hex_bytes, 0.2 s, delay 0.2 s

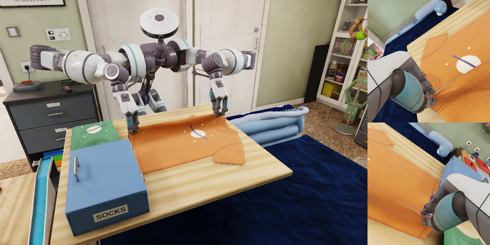R -234 480 869, 1 100 0, 37 0 -93, 0, tips 22 48 154, 33 63 155, 6 62 154. L 156 484 1023, -1 100 0, -36 0 93, 0, tips 21 -43 154, 29 -62 155, 6 -62 153. Base. Camera 1407, -1 46 89, 100 2 0

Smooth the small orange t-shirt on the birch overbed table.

7FA86B799800800800FFF8008008008008008008008008007FC78D79C800800800FFF800800800800800800800800800800800800
